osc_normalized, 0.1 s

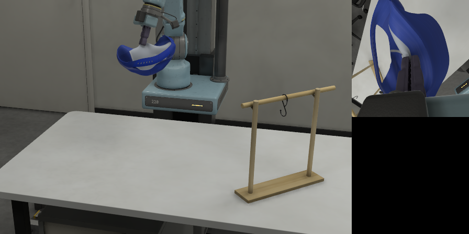R 559 21 393, 36 -17 -92, -73 -66 -16, 2. Base. Camera 2262 549 829, -90 -22 -37, -24 97 0

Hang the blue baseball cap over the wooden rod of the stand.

[0.000, 0.000, 0.000, 0.000, 0.000, 0.000, 1.00, 0.007, 0.186, 0.002]
